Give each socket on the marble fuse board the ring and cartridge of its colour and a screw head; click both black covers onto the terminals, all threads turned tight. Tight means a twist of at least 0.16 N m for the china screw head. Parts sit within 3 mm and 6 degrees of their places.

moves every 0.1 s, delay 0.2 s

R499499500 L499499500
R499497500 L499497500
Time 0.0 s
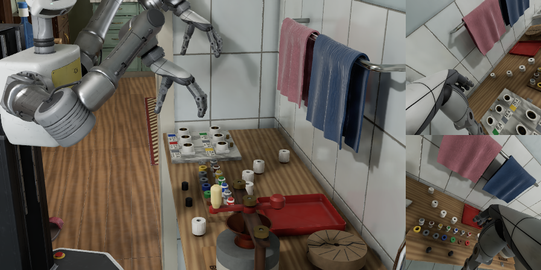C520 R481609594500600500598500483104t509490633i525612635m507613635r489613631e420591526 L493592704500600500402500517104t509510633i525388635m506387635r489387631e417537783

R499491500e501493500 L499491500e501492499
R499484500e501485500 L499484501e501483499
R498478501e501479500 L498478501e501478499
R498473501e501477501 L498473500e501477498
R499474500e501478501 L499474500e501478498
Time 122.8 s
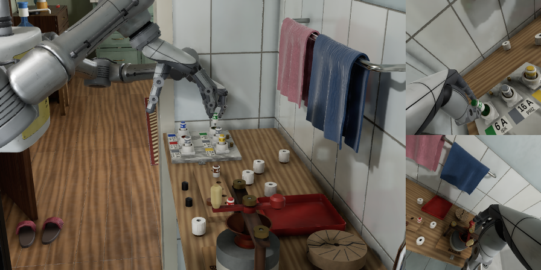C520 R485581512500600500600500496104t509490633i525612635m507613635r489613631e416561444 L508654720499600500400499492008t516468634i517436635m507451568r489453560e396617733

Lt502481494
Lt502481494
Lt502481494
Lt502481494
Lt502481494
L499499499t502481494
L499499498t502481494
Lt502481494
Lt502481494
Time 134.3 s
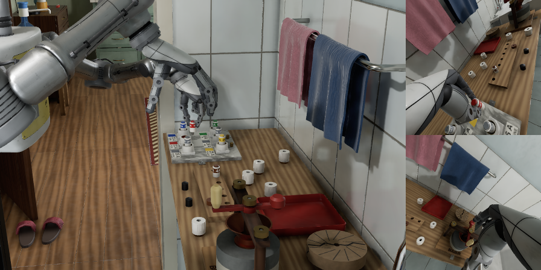C520 R485581512500600500600500496104t509490633i525612635m507613635r489613631e415561444 L487644672500600499412501547007t516467634i517436635m507451568r489454560e398618732

L488511542500497501500t502480494
L490517533501497500500t502480494
L494520520t502480493
L497520509501499500500t502480493
L498515502t502480494
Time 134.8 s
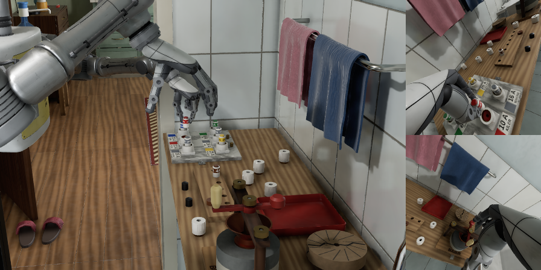C520 R485581512500600500600500496104t509490633i525612635m507613635r489613631e416561444 L481650694500600500409500541007t516467634i517436635m507451568r489454560e379612738

L498510499t502480494
L499505499t502480494
Lt502480494
Lt502480494
Lt502480494
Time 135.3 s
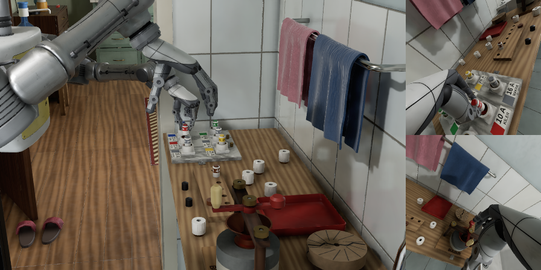C520 R485581512500600500600500496104t509490633i525612635m507613635r489613631e416561444 L481657696500600500409500541007t516467634i517436635m507451568r489454560e376616736

Lt502480494
Lt502480494
L499499499t501480493
L499499498t501480493
Lt501480494
Lt501480494
Lt501480494
Lt501480494
Lt501480494
L498499501t501480494
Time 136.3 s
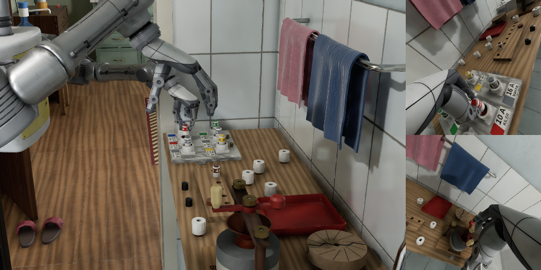C520 R485581512500600500600500496104t509490633i525612635m507613635r489613631e416561444 L481657695500600500409500541007t516467634i517436635m507451568r489454560e376616736

L498500501t501480493
L498502501t501480493
L499503500t501480494
L499504500t501480494e501507497
L499504500t501480494
L499504499t501480494
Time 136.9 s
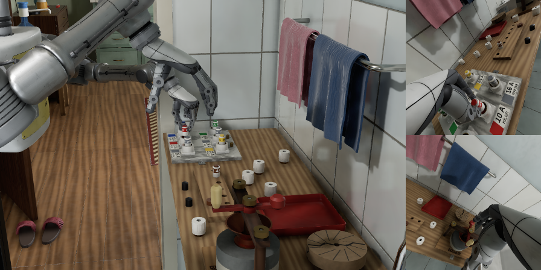C520 R485581512500600500600500496104t509490633i525612635m507613635r489613631e416561444 L481658696500600500409500541007t516467634i517436635m507451568r489454560e376616736

L499504499t501480494
L499504500t501480494
L499503500t501480493
Lt501480493
Lt501480494
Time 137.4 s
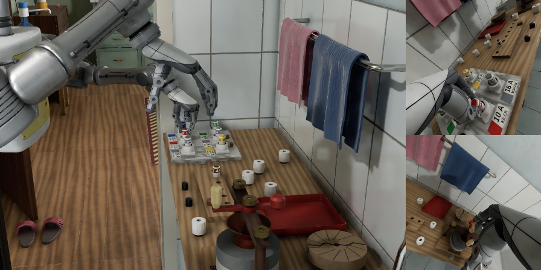C520 R485581512500600500600500496104t509490633i525612635m507613635r489613631e416561444 L481660696500600500409500541007t516467634i517436635m507451568r489454560e375619735

Lt501480494
Lt501480494
Lt501490497i502510497
Lt500499500i500500501
L499498500t500501500i500499500
hold
Li500500499
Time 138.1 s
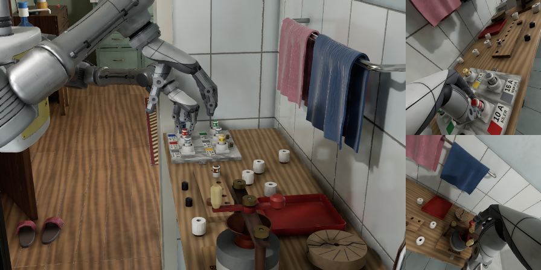C520 R485581512500600500600500496104t509490633i525612635m507613635r489613631e416561444 L481661696500600500409500541009t516468634i517435636m507451568r489454560e375619735

Lt500501500i500499500
Lt499504500i499495500m500500501
Lt499506500i499491500m500500502r500502505
Lt499504500i499493500m500502507r500501506
Lt500501500i500497500m500503507r500501506
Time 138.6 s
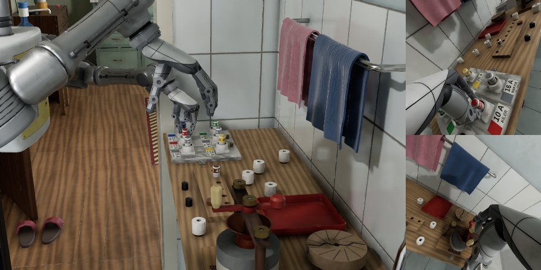C520 R485581512500600500600500496104t509490633i525612635m507613635r489613631e416561444 L481661696500600500409500541013t515471634i517432636m507451568r489454560e375619735

L499496499m500501507r500501506
L499487499t499502500i500497500m500499504
L500480499t499506500i500493500m500499504r500501503
L504480496t499508500i500492500
L511484490m500500502
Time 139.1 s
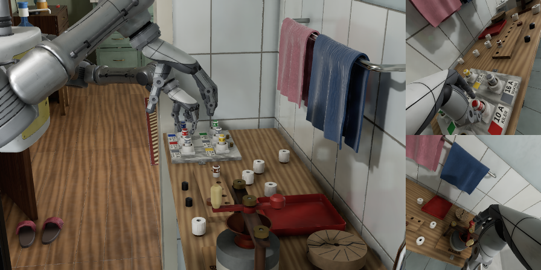C520 R485581512500600500600500496104t509490633i525612635m507613635r489613631e416561444 L481658696500600500409500541019t514475634i516424636m507453577r489456570e376618736

L522489480
L531493472
L536496467
L538497465
L537498465
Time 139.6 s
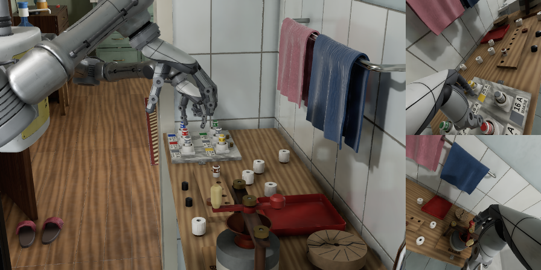C520 R485581512500600500600500496104t509490633i525612635m507613635r489613631e416561444 L490651688500600500409500541031t513482634i516416636m507453580r489457571e389617735

L537499464
L538499464
L539499465
L539499465
L538499464
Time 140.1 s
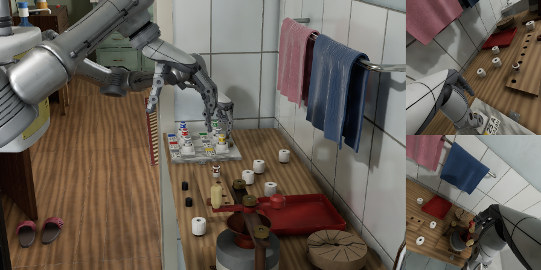C520 R485581512500600500600500496104t509490633i525612635m507613635r489613631e416561444 L512651668499600500409499541031t513482634i516416636m507453580r489457571e416624722

L538500465
L537504466
L533511470
L526518476
L515522486
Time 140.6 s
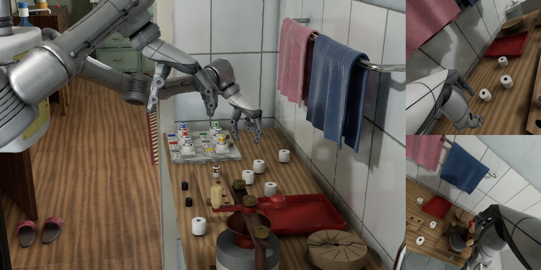C520 R485581511500600500600500496104t509490633i525612635m507613635r489613631e415561444 L533652649499600500409499541031t513482634i516416636m507453580r489457571e438625704

L506521494
L501516499
L499510500
L498505501
hold
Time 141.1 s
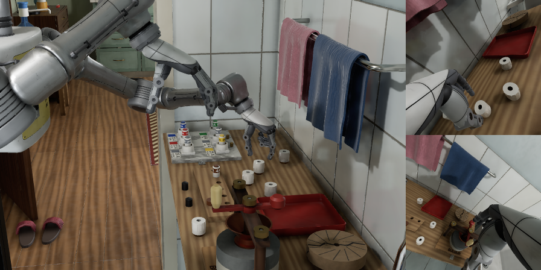C520 R485581511500600500600500496104t509490633i525612635m507613635r489613631e415560444 L542661641500600500409500541031t513482634i516416636m507453580r489457571e443628694

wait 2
L499499500
L499500500t501495500i500503500
L499505501t501493500i500506500
L499510501i500506500
L499511501t501495500i500506500
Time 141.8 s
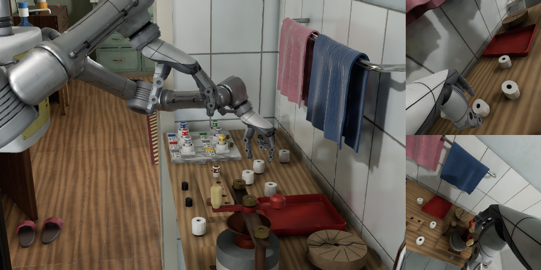C520 R485581511500600500600500496104t509490633i525612635m507613635r489613631e415561444 L542663642500600500409500541028t514480634i516418636m507453580r489457571e443629694

L499510501t501496500i500506500
L499506500t501496500i500506500
L499503500t500500499i500506500
Lt500495499i500506499
Lt501487497i502511497m500500497r500499497
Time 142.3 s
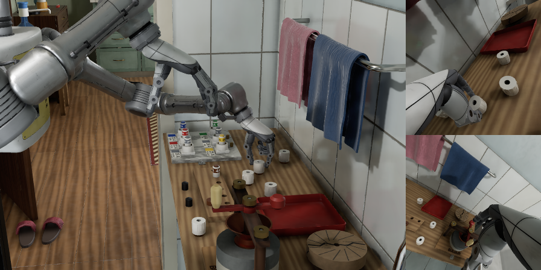C520 R485581511500600500600500496104t509490633i525612635m507613635r489613631e415561444 L542668642500600500409500541018t515474635i516426636m507453580r489457571e442631693

Lt502479495i503517494r500500497
Lt502479494i503518494m500500496r500500497
Lt502479494i503519494m500500497r500500497
Lt501480494i502519494m500500497r500500497
Lt502480495m500500497r500500497
Lt501480495m500500497r500499497
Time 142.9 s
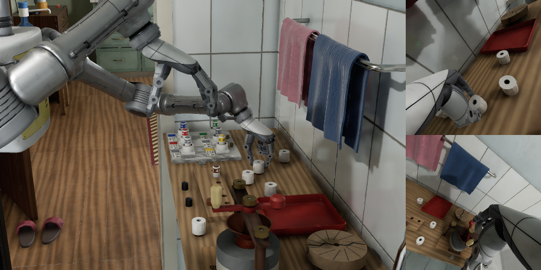C520 R485581511500600500600500496104t509490633i525612635m507613635r489613631e415561444 L542669642500600500409500541015t515472634i517428635m507453575r489456567e442632693

L499500501t501480494m500500497r500499497
Lt501480494m500500497r500499497
Lt501480494m500500497r500499498
L499500501t501480494m500499498
Lt501480494m500499498r500498499
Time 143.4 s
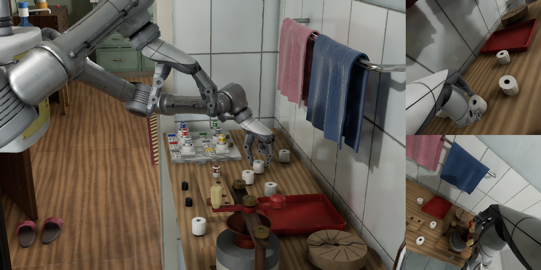C520 R485581511500600500600500496104t509490633i525612635m507613635r489613631e415561444 L542669642500600500409500541015t515472634i516428635m507453570r489455562e442632693

Lt501480495
L499494501t501480495
L499485501500499500500t501480495
L499472502500498500500t501480494
L497460503500496500500t501480494
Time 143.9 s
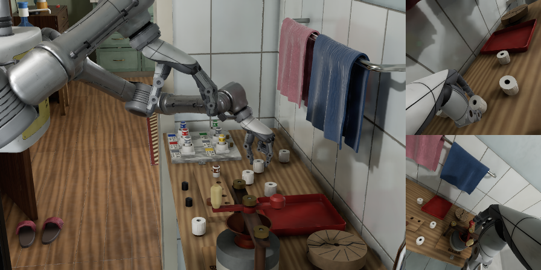C520 R485581511500600500600500496104t509490633i525612635m507613635r489613631e415561444 L541667642500600500409500541016t515472634i516428635m507452568r489453560e442631693

L492455509500494500500t501480494
L487456516499493500500t501480494
L481465525499492500500t501480494
L476477532500491501500t501480494
L472487537500491501500t501480494
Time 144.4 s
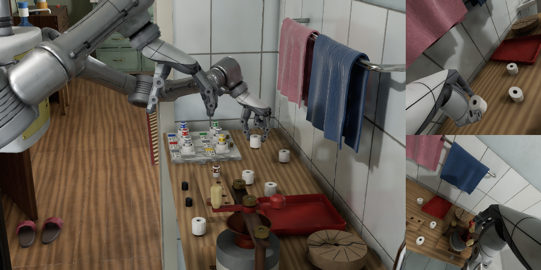C520 R485581511500600500600500496104t509490633i525612635m507613635r489613631e415561444 L538646647501600500405501531016t515472634i516428635m507452568r489453560e443625699

L470495541500491500500t501480494
L468500542500491500500t501480494
L468501542500491501500t501480494
L472503538500493501500t500480494
L476506531500494501500t500480494
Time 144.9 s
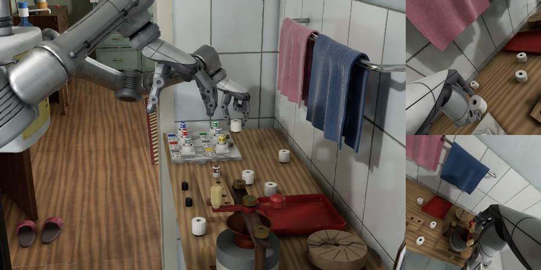C520 R485581511500600500600500496104t509490633i525612635m507613635r489613631e415561444 L520642670501600500401501513016t515472634i516428635m507452568r489453560e424624716

L483509521t500480494
L490512512501498501500t500480494
L495512505t500480494
L498510501t500480494
L499506500t500480494
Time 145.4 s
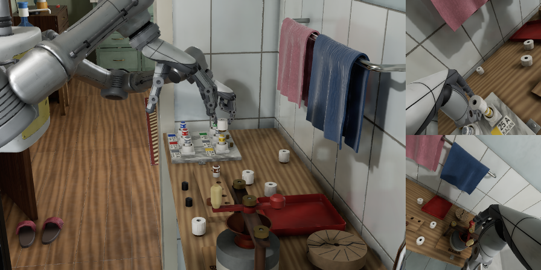C520 R485581511500600500600500496104t509490633i525612635m507613635r489613631e415561444 L513647681500600500400500506016t515472634i516428635m507452568r489453560e414626722

Lt500480494
Lt500480494
Lt500480494
Lt500480494
Lt500480494
Lt500480494
Lt500480494
Lt500480494
Lt500480494
Lt500480494
Lt500480494
Lt500480494
L499501499t499480494
L499503499t499480494
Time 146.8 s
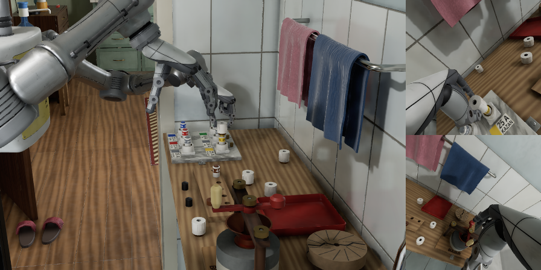C520 R485581511500600500600500496104t509490633i525612635m507613635r489613631e415561444 L513649681500600500400500506016t515472634i516428635m507452568r489453560e413627722

L499504500t499480494i503520494
L499504500t499480494
L499505500t499480494
L499505500t499480495
L499504500t499480495
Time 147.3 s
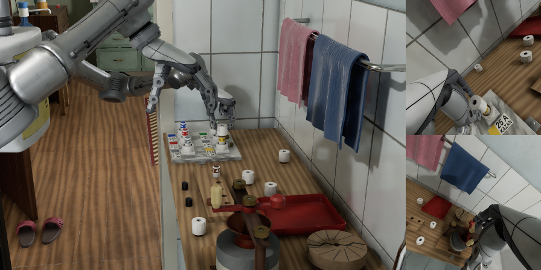C520 R485581512500600500600500496104t509490633i525612635m507613635r489613631e415561444 L513651680500600500400500506016t515472634i516428635m507452568r489453560e413628721

L499504500t499480494
L499504500t499480494
L499504500t499480494
L499504500t499480494
L499504500t499480494
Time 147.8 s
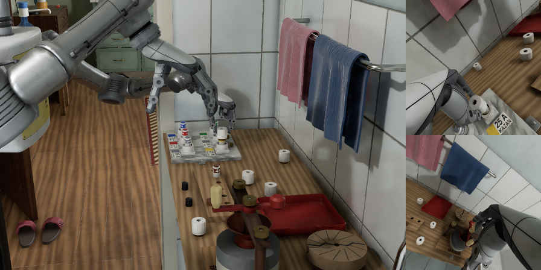C520 R485581511500600500600500496104t509490633i525612635m507613635r489613631e415561444 L513654680500600500400500506016t515472634i516428635m507452568r489453560e412629721

L499504500t499480494
L499504500t499480494
L499504500t499480494
L499504500t499480494
Lt499480494i504520494
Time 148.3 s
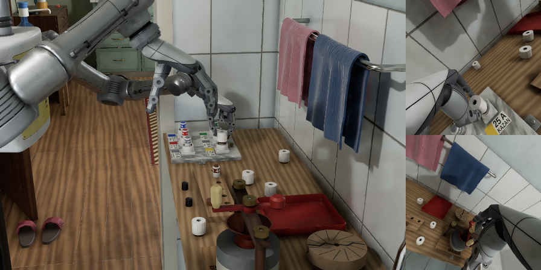C520 R485581511500600500600500496104t509490633i525612635m507613635r489613631e415561444 L513657680500600500400500506016t515472634i516428635m507452568r489453560e411630720

Lt499480495
Lt498480495
L499499500t498480495
Lt498480495
Lt498480494
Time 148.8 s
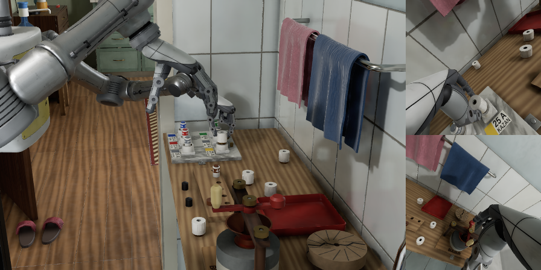C520 R485581512500600500600500496104t509490633i525612635m507613635r489613631e416561444 L513657681500600500400500506016t515472634i517428635m507452568r489453560e411631720

Lt499480494
Lt499480494
Lt499480494
L500500499t499482495i502518494
L506499498t499492498i500508498
L514499496t500499500i500499500
L518498503t500498500
L518499514i500494501
L520500517t502487499
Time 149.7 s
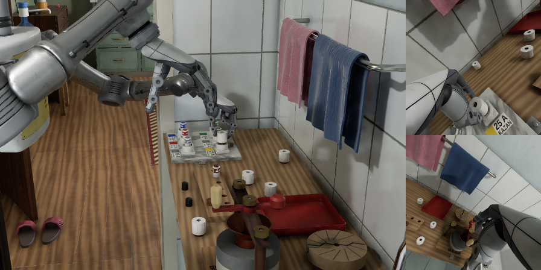C520 R485581512500600500600500496104t509490633i525612635m507613635r489613631e416561444 L515657680499600500400499506023t513481635i517432634m507452568r489453560e414630719

L523500513t502487498i500497500
L514499497t501494498i500496500
L498498479t500501500i500496500m500501505r500502504
L488498470t499503500i499497500m500501506r500503507
L485499469t499507501m500500506r500503507
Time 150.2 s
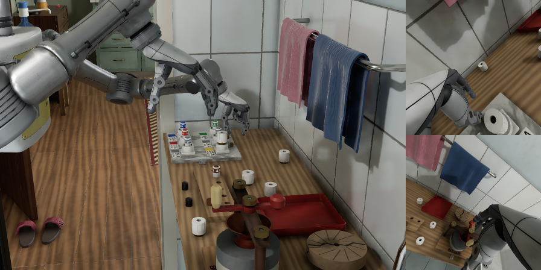C520 R486581512500600500600500496104t509490633i525612635m507613635r489613631e416561444 L525658685499600500400499507020t515474633i517424635m507452568r489453560e420628717

L480501476t497515502m500500505r500501504
L475502486t497516503
L484501504t498513502
L500500522t500501500m499500502r500500501
L510500529t501497499m499500503r500500502
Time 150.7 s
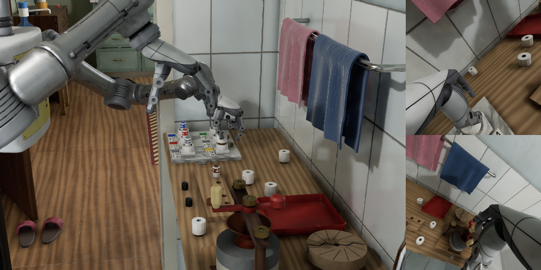C520 R485581511500600500600500496104t509490633i525612635m507613635r489613631e415561444 L517657672500600501400500506025t514478634i516421635m507453576r489456568e418633715

L512499530t502492499
L518499525t503483499m500500501
L523499516t503481499
L514498497500500499500t503486499
L498498478t500499500r500500501
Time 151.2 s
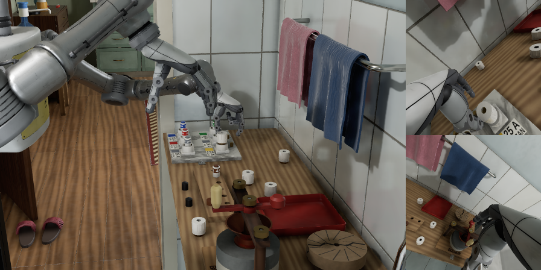C520 R485581512500600500600500496104t509490633i525612635m507613635r489613631e416561444 L523658685499600500400499506026t514479634i516421635m507453579r489456570e418628718

L488499470t499504501m500500501
L486500470t499508501
L481501477t497516503
L476501486t497517502
L484501504t498514501
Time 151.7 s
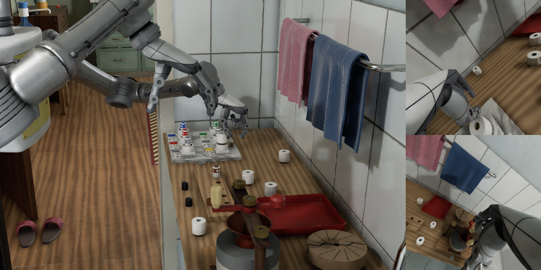C520 R485581512500600500600500496104t509490633i525612635m507613635r489613631e415560444 L522657675500600500400500507012t516465632i516421635m507453580r489456571e420631714

L500500522t500502500
L509500529t501496500
L512500530
L518500524t503483499
L523499515t503481499
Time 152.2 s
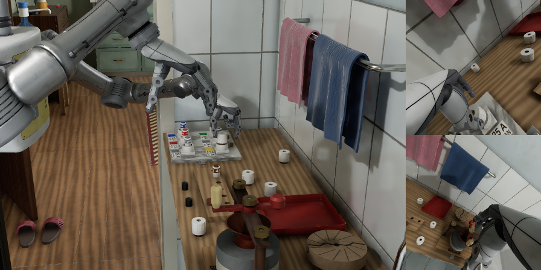C520 R485581511500600500600500496104t509490633i525612635m507613635r489613631e415561444 L517658679500600500400500506038t512491634i516421635m507453580r489456571e415631717

L514498497t503486499
L498498478t500499500
L488499471t500504500
L486500471t499508501
L481501476t498515502
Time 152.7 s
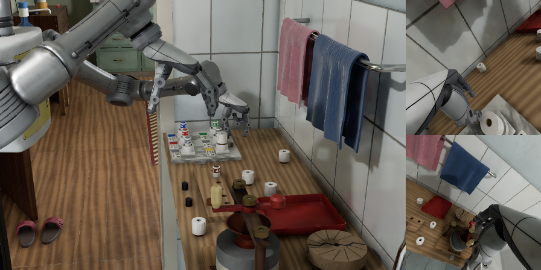C520 R485581512500600500600500496104t509490633i525612635m507613635r489613631e416561444 L525658682500600500400500506016t515470633i516421635m507453580r489456571e420630716

L476501486t497517503
L484501504t498514502
L500500522t500501500
L509500529t501496499
L512500531t502491499
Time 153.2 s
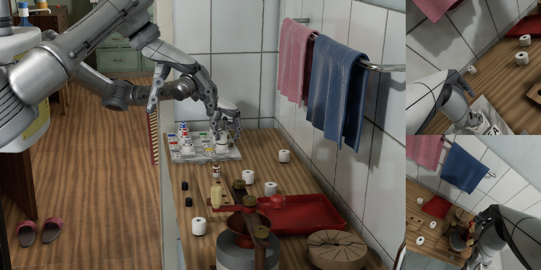C520 R485581511500600500600500496104t509490633i525612635m507613635r489613631e415561444 L516658673500600500400500506028t513481635i516421635m507453580r489456571e416633715

L518499525t503483499
L523499515t503481499
L514499497t502487499
L498498478t500499500
L488498470t499504501
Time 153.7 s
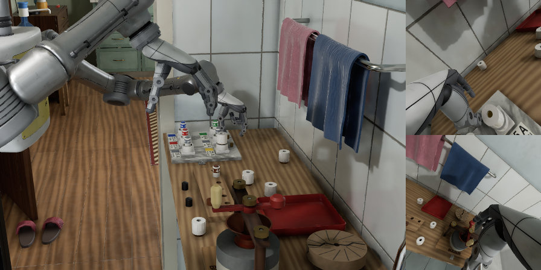C520 R485581512500600500600500496104t509490633i525612635m507613635r489613631e416561444 L524658686500600500400500506023t514476634i516421635m507453580r489456571e418629717

L486499470t499508501
L480502475t498514502
L475502485t497517502
L481501494t498514502
L492500499t500502500
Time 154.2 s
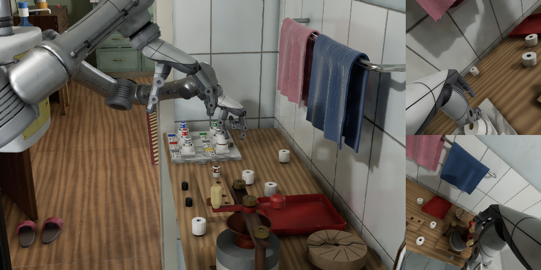C520 R485581511500600500600500496104t509490633i525612635m507613635r489613631e415561444 L519658672500600500400500506021t515474634i516421635m507453580r489456571e417634714

Lt501497500
Lt501495500
Lt501498500
L502499510t501496500i500504500
L506499524t501495500
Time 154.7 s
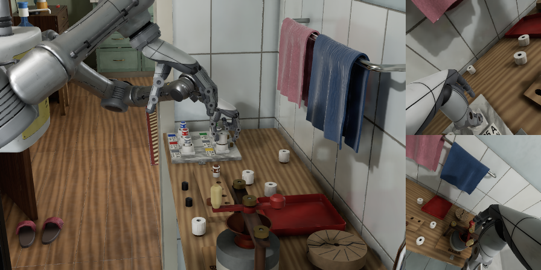C520 R485581511500600500600500496104t509490633i525612635m507613635r489613631e416561444 L515658671500600500400500506025t514479634i516421635m507453580r489456571e416634715

L499500524t501495500i500505500
L489501521t500499500i499505500
L489502519i500505500
Li500505500
Li500505500
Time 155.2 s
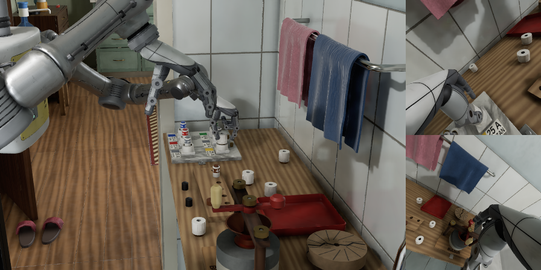C520 R485581509500600500600500496104t509490633i525612635m507613635r489613631e415561443 L514658676500600499400500506018t515474634i516426635m507453580r489456571e413633717

Lt501491498i501508498
L498498497500517500500t502481496i503516495m500500497r500500497
L498499498500538500500t502474492i504524490
L498498499499534500500t502475493i504526490m500500496r500500497
L499497499499516499500t502475493i505527490m500500497r500500497
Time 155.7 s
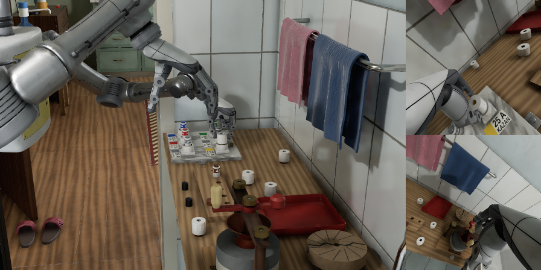C520 R485581512500600500600500497104t509490633i525612635m507613635r489613631e416561444 L513659681500600500401500516016t515473634i516429636m507453579r489456570e410630721

Lt502477493m500500497r500500497
Lt502476493m500500497r500500497
L498498497500501500500t502476493m500500497r500499497
L498498497500514500500t502476493m500500497r500499497
L498498497500531501500t501476493m500500497r500499497
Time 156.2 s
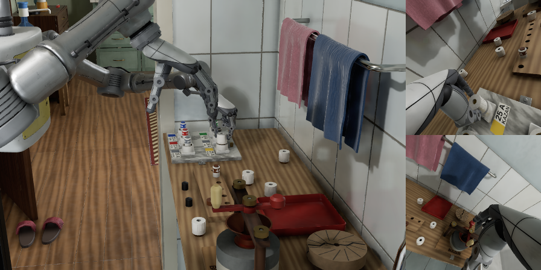C520 R485581512500600500600500496104t509490633i525612635m507613635r489613631e416561444 L513659681500600500411500545015t515472634i516429635m507453574r489456565e411624725

L498498497499529500500t501477493m500500497
L497497497499514500500t501478493m500499497r500499498
Lt501478493
Lt501479493m500499499r500499499
Lt500481494i504524492
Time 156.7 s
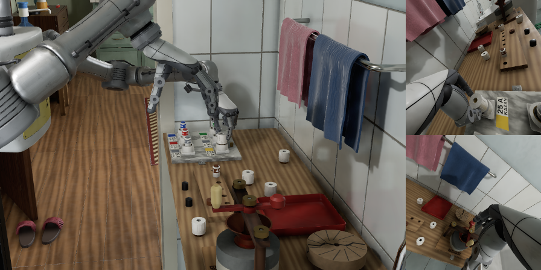C520 R486581512500600500600500496104t509490633i525612635m507613635r489613631e415561444 L514659681500600500429500571013t515470634i516429635m507452569r489455561e414618726

Lt500491498i502511497
L496497494t500501500i500501500
L496497494i500500499r500501500
Li500500499
Lt500499500
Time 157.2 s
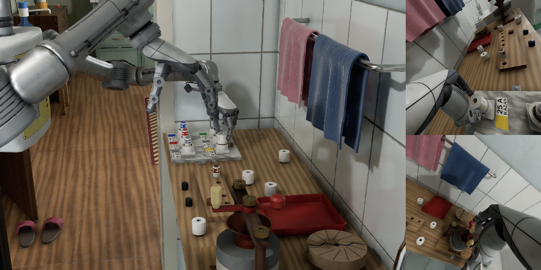C520 R485581512500600500600500496104t509490633i525612635m507613635r489613631e415560444 L514659681500600500430500571017t515473634i516427636m507451568r489454560e414618726

Lt500500499i501500500
L499499499t499504499i500495500m500501502r500500502
Lt499505500i500493501m500501506r500501506
Lt499503500i500497500m500500506r500502508
L499492500t499504501i500497500m500500507r500502507
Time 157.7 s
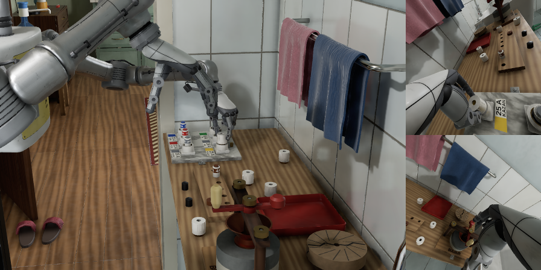C520 R485581512500600500600500496104t509490633i525612635m507613635r489613631e415561444 L513659680500600500430500572024t514477633i516421635m507452570r489455563e414618726

L499484500t499505501i500495500m500500506r500501505
L500482499t499504500m500501505r500500503
L502486499
L512490497
L524492493
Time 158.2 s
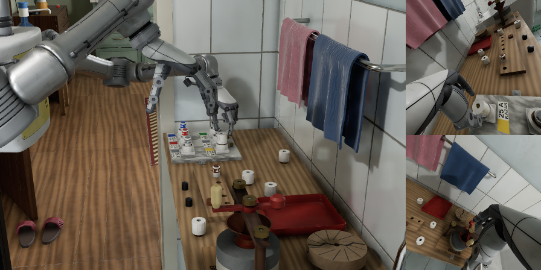C520 R485581512500600500600500496104t509490633i525612635m507613635r489613631e415561444 L513653679500600500430500572032t513483634i516416636m507453579r489457571e415615727

L537495488
L546498484500498500500
L550501483500493499500
L550503483501488499500
L549504484501484499500
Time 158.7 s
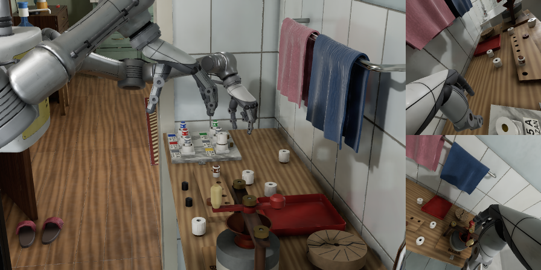C520 R485581512500600500600500496104t509490633i525612635m507613635r489613631e416561444 L532651674499600499429500570032t513483634i516416636m507453580r489457571e430615718

L549506484501482499500
L545508485501483498500
L540510487501485498500
L527514491501489498500
L515516495501493498500
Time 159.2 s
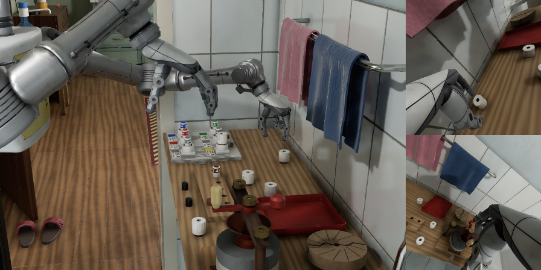C520 R485581511500600500600500496104t509490633i525612635m507613635r489613631e415560444 L558655666499600500412499547032t513483634i516416636m507453580r489457571e450614697

L505516499500496498500
L500512501500498499500
L499507501
hold
hold
